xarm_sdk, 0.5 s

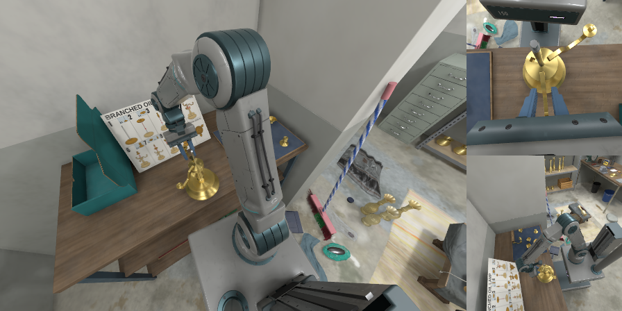R 427 115 177, -33 -6 -94, -18 98 0, 25. Base. Head -25 52. Camera -9 119 679, 56 -26 -79, -42 -91 0
arm.set_servo_cartesian([426.5, 114.7, 176.9, 179.9, -19.6, -169.6])
arm.set_gripper_position(197)
base.move(0.0, 0.0, 0.0)
head.move(-24.9, 52.0)

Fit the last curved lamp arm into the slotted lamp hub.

arm.set_servo_cartesian([474.4, 52.0, 214.8, 180.0, -17.8, -202.0])
